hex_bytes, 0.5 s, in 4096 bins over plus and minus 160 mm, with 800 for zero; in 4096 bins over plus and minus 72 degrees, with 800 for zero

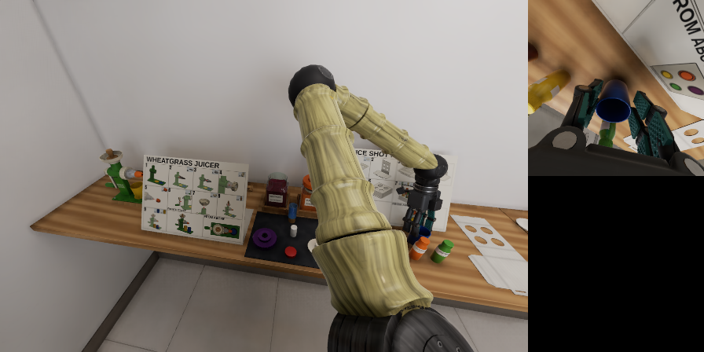R 560 565 496, 9 97 -25, 94 0 33, 54. Base. Head -39 34. Camera 635, 0 56 83, 100 0 0

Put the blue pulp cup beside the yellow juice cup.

7E576346D7EC80F7359B3800800800800800
